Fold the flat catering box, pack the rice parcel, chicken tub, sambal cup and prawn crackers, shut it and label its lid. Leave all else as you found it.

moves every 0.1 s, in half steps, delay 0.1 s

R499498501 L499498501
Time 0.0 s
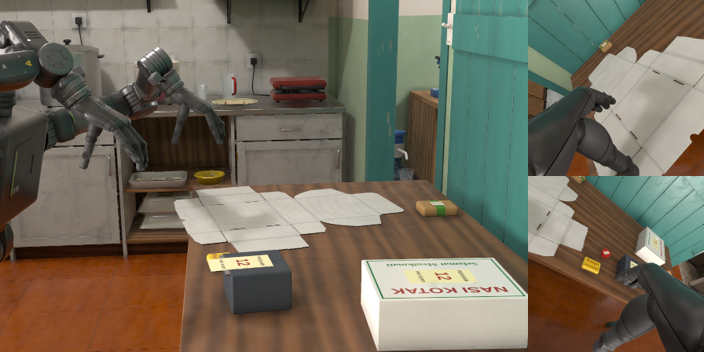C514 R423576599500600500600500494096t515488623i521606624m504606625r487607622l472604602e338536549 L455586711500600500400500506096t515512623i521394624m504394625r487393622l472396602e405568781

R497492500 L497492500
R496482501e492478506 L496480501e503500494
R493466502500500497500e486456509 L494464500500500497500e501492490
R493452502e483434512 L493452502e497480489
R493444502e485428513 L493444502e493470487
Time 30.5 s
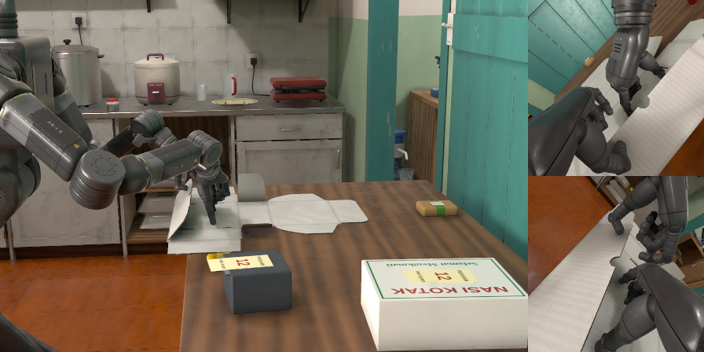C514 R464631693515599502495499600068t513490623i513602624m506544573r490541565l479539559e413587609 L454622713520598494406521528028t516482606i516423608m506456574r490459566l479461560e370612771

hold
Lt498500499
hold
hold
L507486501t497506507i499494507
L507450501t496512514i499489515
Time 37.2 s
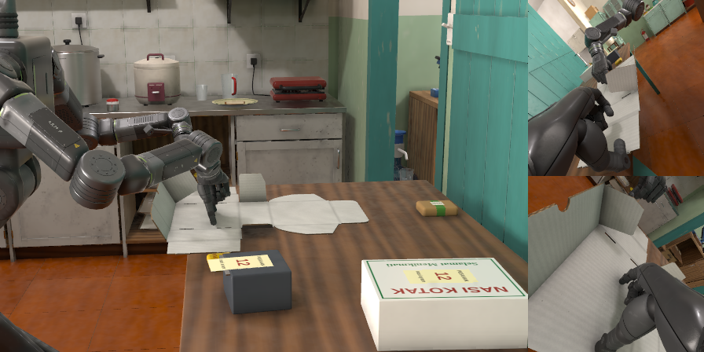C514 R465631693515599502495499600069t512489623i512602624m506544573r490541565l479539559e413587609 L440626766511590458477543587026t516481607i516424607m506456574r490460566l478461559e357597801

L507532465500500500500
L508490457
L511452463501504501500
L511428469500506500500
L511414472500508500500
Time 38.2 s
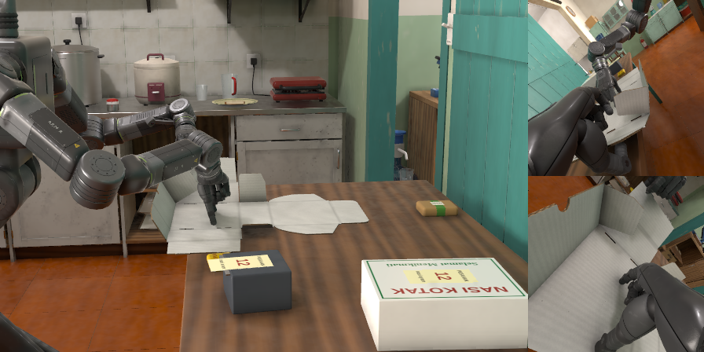C514 R465631693515599502495499600069t512489623i512602624m506544573r490541565l479539559e413587609 L442609749509589455483545587029t516484607i516423607m506456574r490460566l478461560e366597799

L509448425500506500500
L507454418500508500500
L507462415499508501500
L507472412500508500500
L509484411500506500500
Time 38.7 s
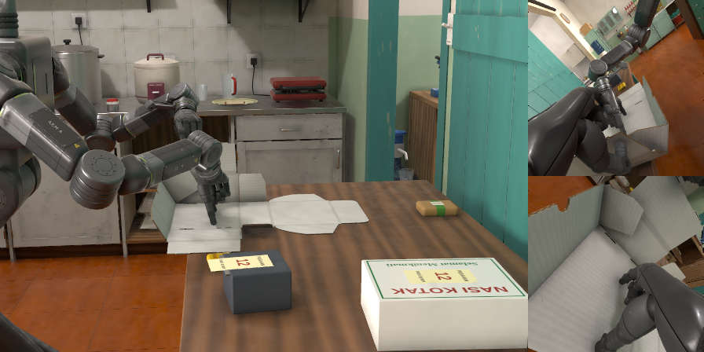C514 R465631693515599502495499600069t512489623i512602624m506544573r490541565l479539559e413587609 L443598732506589455488545588029t516484607i516423607m506456574r490460566l478461560e374597795

L510492406500504500500t499500499
L507496435
L500490486501502501500
L496484533504500501500
L495480551506500500500
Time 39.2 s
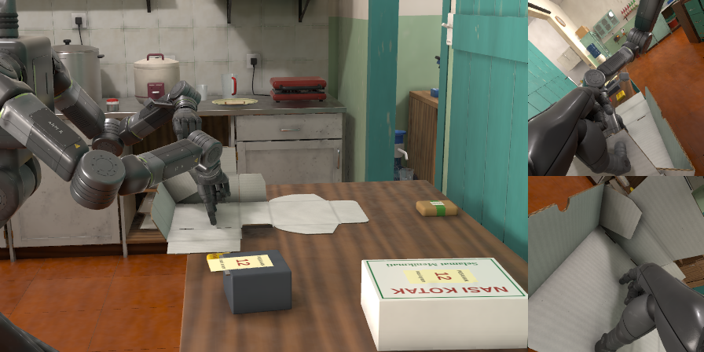C514 R465631693515599502495499600069t512489623i512602624m506544573r490541565l479539559e413587609 L443595716504589456491545589029t515483607i516423607m506456574r490460566l478461560e381598788

L497480552506500500500
L498474554507500501500
L497470555507500501500
L498468554507500501500
L498476542506500503500t501501500
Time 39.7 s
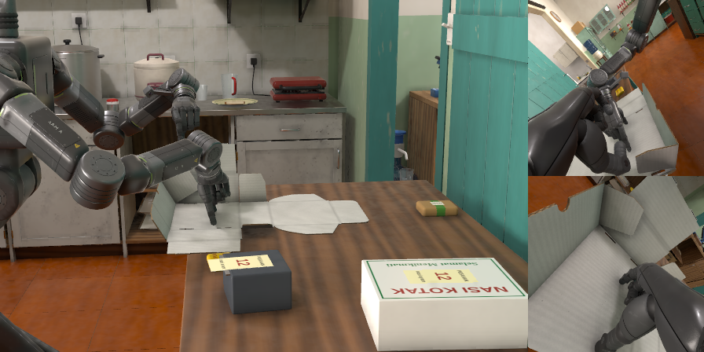C514 R465631693515599502495499600069t512489623i512602624m506544573r490541565l479539559e413587609 L441588730505592461491540591029t515483607i516423607m506456574r490460566l478461560e380591797

L502488524
L503498506
hold
hold
hold
hold
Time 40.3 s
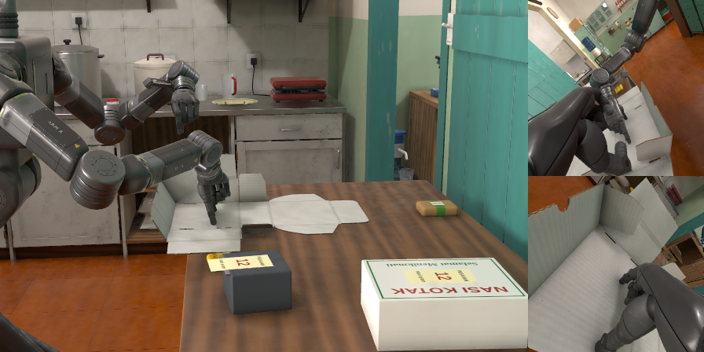C514 R465631693515599502495499600069t512489623i512602624m506544573r490541565l479539559e413587609 L441586735504593463490538592029t516484607i516423607m506456574r490460566l478461560e380590799

L506500497
hold
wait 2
R503500500500500500500
hold
R503502500
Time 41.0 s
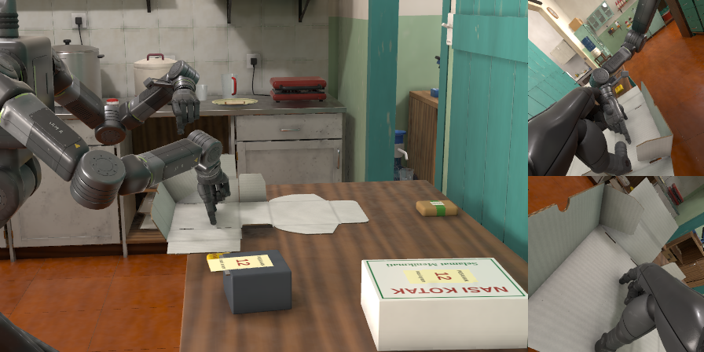C514 R465631693516599501495499600068t514490624i514602624m506544573r490541565l479539559e413587609 L442586735504593463490538592029t516484607i516423607m506456574r490460566l478461560e380590798

Rt501502501i501500501
hold
hold
R499498499
hold
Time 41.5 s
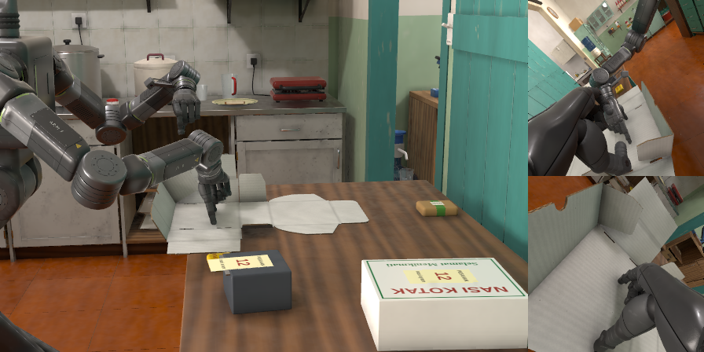C514 R465631693516599502495499600067t515490624i514601625m506544573r490541565l479539559e413587609 L442586735504593463490538592029t516484607i516423607m506456574r490460566l478461560e380590798

hold
hold
R499498499
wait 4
Rt500501500i500501500 L526508467511500491500t499505506i499495507
R497496494499500501500t500499500i500502500m500500501r500500501 L554516436521500484500t499509513i499489515
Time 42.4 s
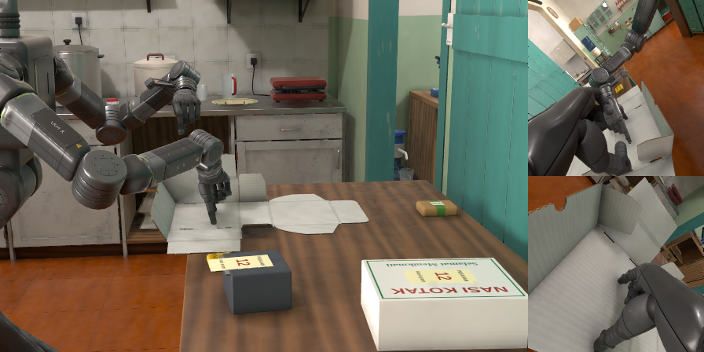C514 R465630693515599501495499600067t515491624i515601625m506544573r490541565l479539559e413586609 L442586735504593463490538592029t516484607i516423607m506456574r490460566l478461560e380590798

R494486477499502504500t500498499i500503499l500500501 L572520414527502481500t499513516i499485516
R489472453499504504500t501497499i501503499m500500501 L572522414527500481500t498517511i500484510
R482468424499510504500r500500501 L569528414527500478500t502513505
R477472406497514506500t500499500 L565534418526498476500t501506502
R477476394496516507500i500501500 L560552427526498476500t500503500
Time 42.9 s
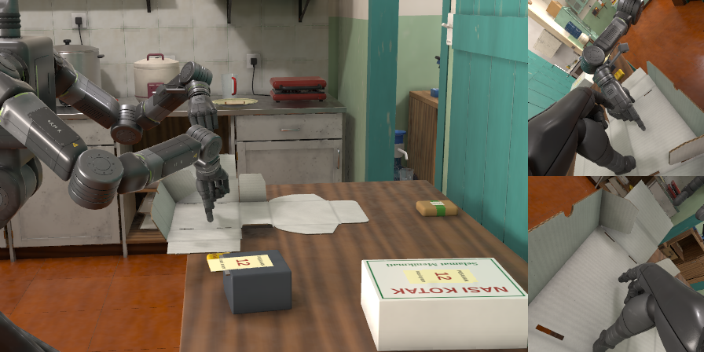C514 R463626683512599499499501600071t515488623i516605624m506544574r490541566l478539560e409584598 L460593716518597484495518598061t516504624i515401625m506456574r490460566l478461560e399587783

R479478393496516507500 L551570438524496476500
R479480396496516507500 L542586451519496477500
R477478397496518507500 L533594463517496477500
R472480397496520507500 L522596474512496481500
R466482397496522507500 L512594484508496486500
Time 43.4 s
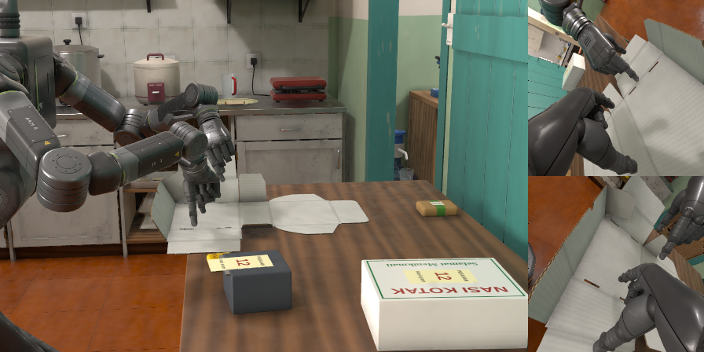C514 R458621656506600495514504599071t515488623i516605624m506544574r490541566l478539560e398578579 L472612703536593502494500600062t515506624i515401626m506456574r490460566l478461560e400592773

R457486400497524509500 L506586491
R452490406497528509500 L501578499
R446494409497530509500 L500562503
R445494416497530509500 L497544503
R461496445499520504500 L499530501
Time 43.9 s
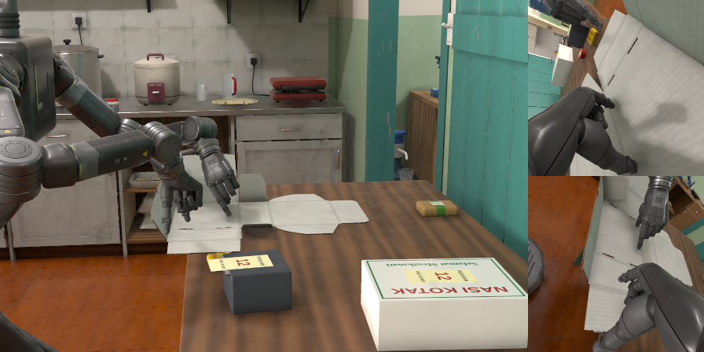C514 R448619634499600493533507594071t515488623i516605624m506544574r490541566l478539560e383569565 L474630702540591505493498600062t515506624i515401626m506456574r490460566l478461560e396597771

R481498479 L497534503
L499536504
R506500503499500501500 Lt503498501
Li505499500
Lt505497501i506499500
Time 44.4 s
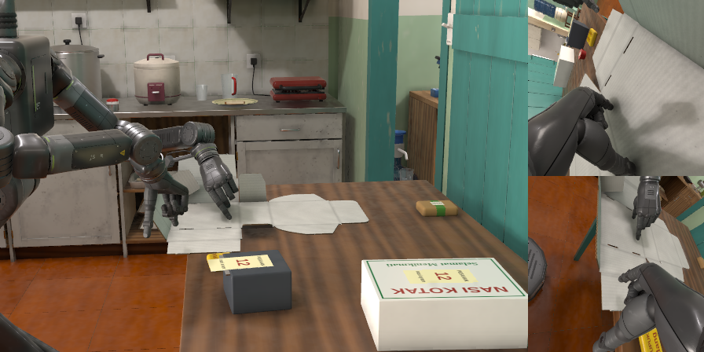C514 R442618627497600492541508591071t515488623i516605624m506544574r490541566l478539560e376563560 L473631701543590503493500600063t512507623i511402625m506456574r490460566l478461560e395598771

Lt506497501
Li507499501
Lt506496502i507499501
R507502504 L502534507t507496502i508499501
R509502503 Lt507496502
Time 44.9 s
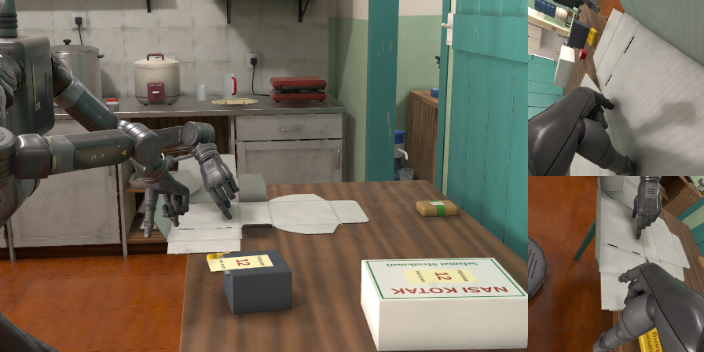C514 R442618627497600492541509591071t515488623i516605624m506544574r490541566l478539560e377564561 L474631701543590503492500600063t513507624i513401625m506456574r490460566l478461560e395598771

R509502503 Lt507496501i508498500
Lt503496501i503502501
Lt502490502i502510502m500500498r500500498l501500498
Lt501483503i501517503m500500497r500500497
R501500501 Lt502484503m500500497l501500497
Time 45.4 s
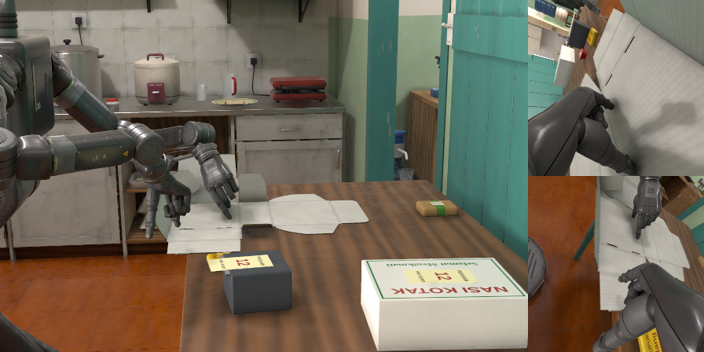C514 R443618627497600492541509591071t515488623i516605624m506544574r490541566l478539560e377564561 L473631701542590503493500600063t513507624i513402625m506456573r490460565l479461559e395598771

R473512505500508500500 Li503515503m500500497r500500497
R435528509499516501500 Lt504483502i503517502m500500497r500500497l501500498
R408540514499522501500 Lt505479503i504521502m500500497r500500497l500500498
R406540523500524500500 Lt505477503i504523502m500500497r500500497l500500498
R434534551501522501500 Lt506482502i504520502m500500497l500500498
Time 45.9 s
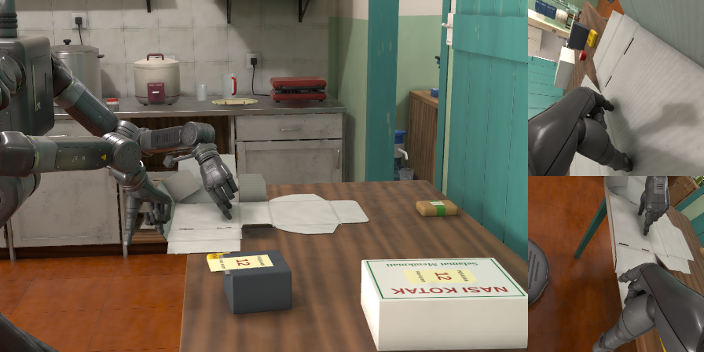C514 R429624629496600492551509586071t515488623i516605624m506544574r490541566l478539560e370560557 L473631700543590502493501600055t509500625i512404626m506456568r490460561l479461555e395598771

R474528581501518501500e517560522 Lt507487502i504517502m500500497r500499497l500499498
R521514568 Lt507490502i504516502m500500497l500499498
R556500526500498500500 Lt507491502i504514502l500499498
R572494500500490500500 Lt507492501i504513502m500499498r499499498
R576494504500488500500 Lt507491501i504515502l500499499
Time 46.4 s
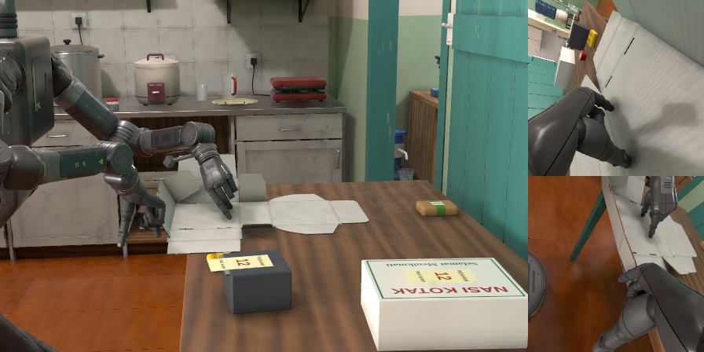C514 R431628640495600493557508582071t515488623i516605624m506544574r490541566l478539560e374569562 L473631700543590502494501600052t508497626i512405626m506456564r490459557l479459552e395598771

R574494519500488500500 Lt507489501i504517502
R570496531500486500500 Lt507490502i504515502r500498499l500499499
R563498544500486500500i499502499 Lt507493502i504513502
R556498551500486500500i499503499 Lt507495501i504511502
R546496562500480500500 Lt507494501
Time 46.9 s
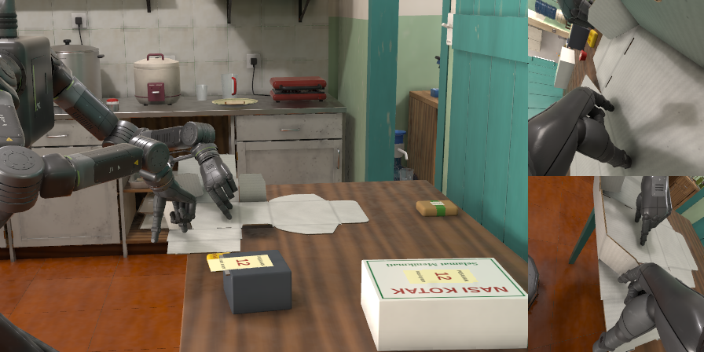C514 R445627646496600493548508587070t515488623i515603625m506544574r490541566l478539560e385576569 L473631700543590502494501600053t508498626i512405626m506455563r490457556l478458551e395598771

R536496563500474500500i499505498 Lt507491501i504514502
R525496563500466500500 Lt507493502i504513502
R515496556500462500500 Lt507495502i504511502
R505498549500460500500i500503499 Lt506496501i503510502
R499500544500460500500 Lt506494501i503512502
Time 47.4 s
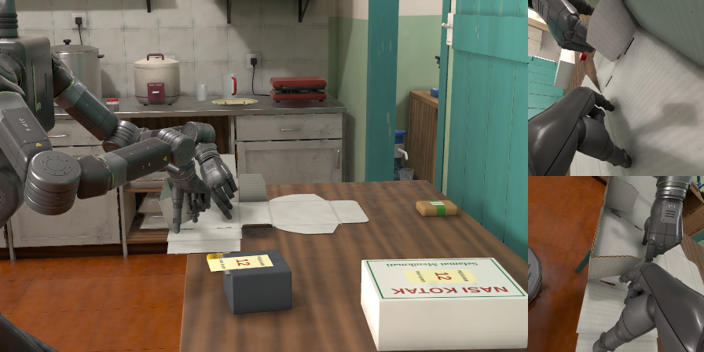C514 R451626660498600492524508597072t515488623i514605624m506544574r490541566l478539560e398581582 L473631700543590502494501600052t508497626i512405626m506455563r490457556l478458551e395598771

R492500540500460500500i501503499 Lt507488501i504518502
R486502537500460500500
R482502533500458500500i501501500 Lt507490502i504516502
R479506527499460501500 Lt507492502i504514502
R485504519499472501500i501500500 Lt507493501i504512502
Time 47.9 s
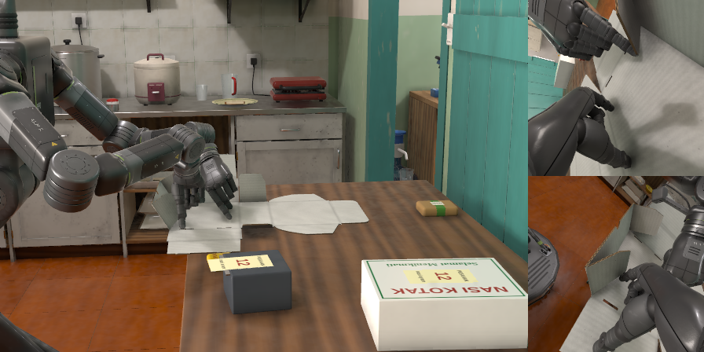C514 R448626669501600492489509599072t515488623i515607623m506544574r490541566l478539560e405582590 L473631700543590502493501600052t508497626i512405626m506455563r490457556l478458551e395598771

R496502510500486500500 Li504513502
Lt507491501i504515502
Ri501500500 Lt507492501i504514502
Lt507495502i503511502
Lt507497501i503509502
Ri501499501 Lt507499501i503507502
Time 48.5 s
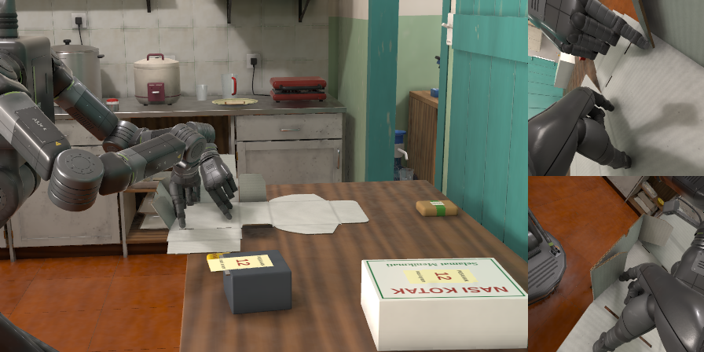C514 R446627671502600492480509598072t515488623i515607623m506544574r490541566l478539560e406582592 L473631700543590502493501600053t508498626i512404626m506455563r490457556l478458551e395598771

R501502501 Lt507495501i504511502
Lt507491501i504515502
R503502500 Lt507487501i504519501
Ri500499500 Lt507488502i504518502
Lt507491502i504515502
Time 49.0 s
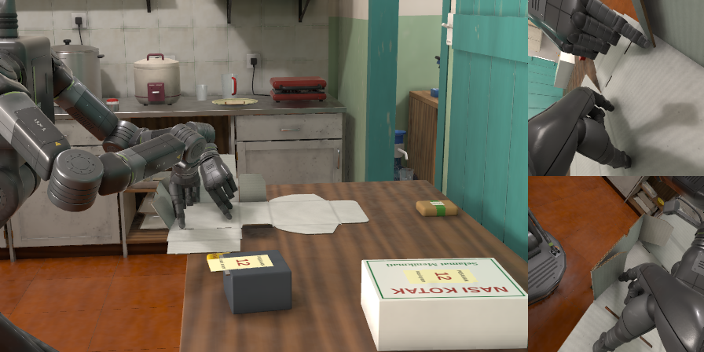C514 R446627670502600492480509598072t515488623i516606624m506544574r490541566l478539560e406582592 L473631700543590502493501600053t508497626i512404626m506455563r490457556l478458551e395598771

Ri500499500 Lt507495501i504510502
R504490501t500503501i499490502 Lt507497501i503508502
R507460501t500509501i499485502
R511426503t500511501i500483495 Lt507498501i503508502
R516410501t500512500i500488491
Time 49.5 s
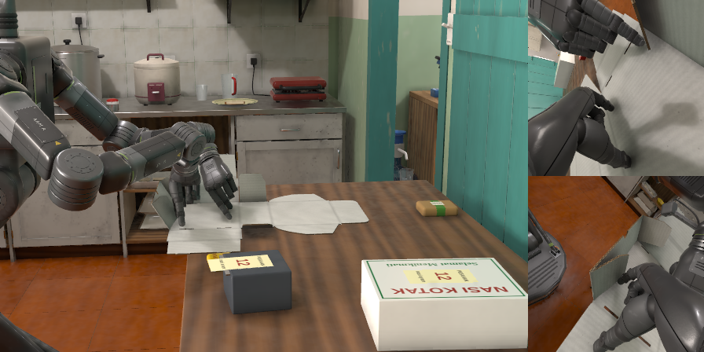C514 R446624670502600492480509598064t515491624i515596625m506544574r490541566l478539560e407581592 L473631700543590502493501600052t508497626i512404626m506455563r490457556l478458551e395598771

R525416497503502503500t500509497i501490484 Lt507495501i504511502
R549442487509506503500t500510491i500495490 Lt507493501i504512502
R573468476513512501500t501513483i501497492
R586492466514514503500t501510485i501498496 Lt507494501
R590502465517514503500t500505499i501495497r500500499 Lt507496501i504510502
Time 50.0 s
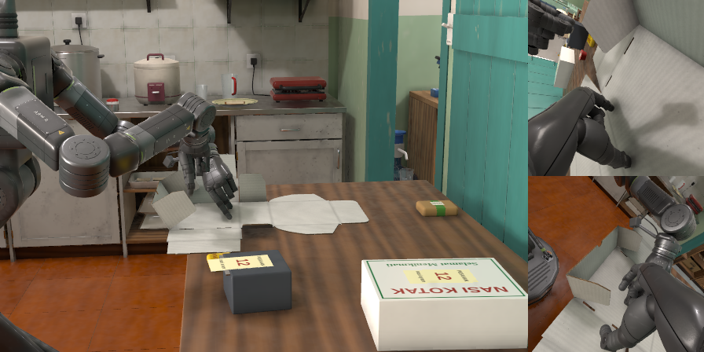C514 R457607667501600498485503599033t516513612i516579609m506544574r490541566l478539560e412575592 L473631701543590502493501600053t508497626i512404626m506455563r490457556l478458551e395598771

R590508465517514503500t499497503i500499499r501500500 Lt507497501i503508501
R591514466517514500500t500502499i500498500 Lt507499501i503507501
R587524468516514498500t500510493i501493498m500500498r500500498l501500498 Lt507500501i503505501
R582536470514512497500t501518492i502487496m500500497r500500497 Lt507502500i503503501r500500501l500500501
R573552476513510496500t500498498i500503501m500500501r499500501l500500501 Lt507504500i503502501m500500501r500501502l501501502
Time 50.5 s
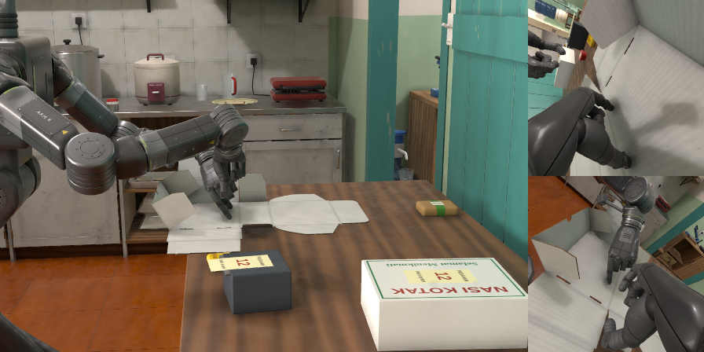C514 R476609659500599511496489599026t516518609i516575607m506544574r491541566l479539559e414575595 L473631700543590502493501600053t508498626i512404626m506455563r490457556l478458551e395598771

R566564481511510494500t500493500r500500502 Lt507505500i503501501m500501503r500501503
R558574484510510493500 Li503500501m500501504r500501503l501501503
R549578489507508493500 Lt507506499m500501504r500501503
R533576498503506494500 Lt507502500i503503501m500500503r500501503l500501503
R517566514 Lt507495501i503509502r500501501l500500501
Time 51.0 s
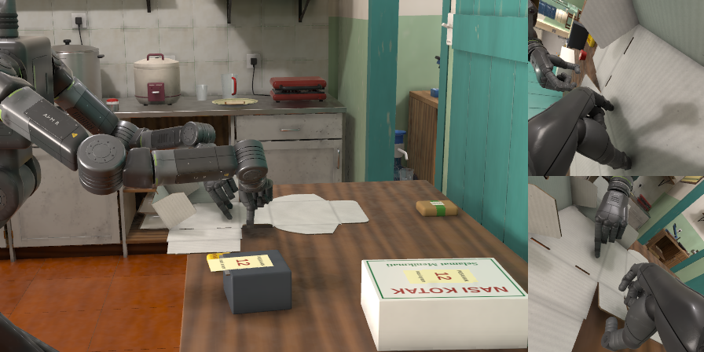C514 R491624655506598520503479598029t516517607i516577608m506544574r490541566l479539560e417578605 L474631701543590502493500600055t508500625i512403626m506456567r490458559l479459554e395598771

R506542531e505506524 Lt507486502i504518502m500500499r500500499l500500499
R502508544501500499500 Lm500500497r500500497
R501470542510498498500 Lt507490502i504514502l501499498
R499446538518498498500 Lt507493502i503511502m500500497r500499497l501499498
R501438540520500500500 Lt507497501i503507502l500499498
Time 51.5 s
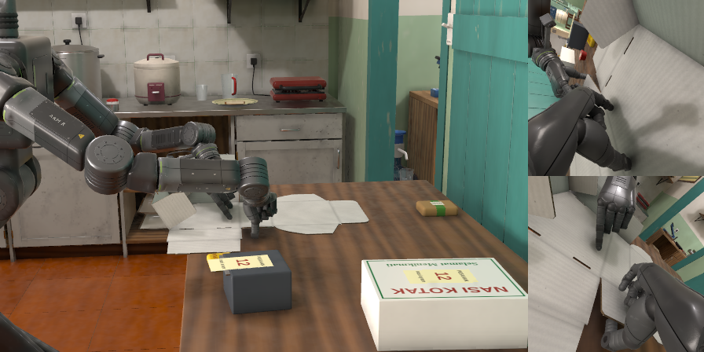C514 R493631662508597523503477597029t516517607i516578608m506544574r490541566l479539560e419579610 L474631701543590502494501600055t508500625i512403625m506456566r490459559l478459554e395598771

R499446550516500501500 Lt507500501i503505502m500499498
R500456564511498500500 Li504504501m500499500
R500470572510498498500 Li504504501m500500501r500500501l500501501
R498488576511500500500 Lt508494501i504509501m500500502
R498508576511500500500 Lt507485502i504517502
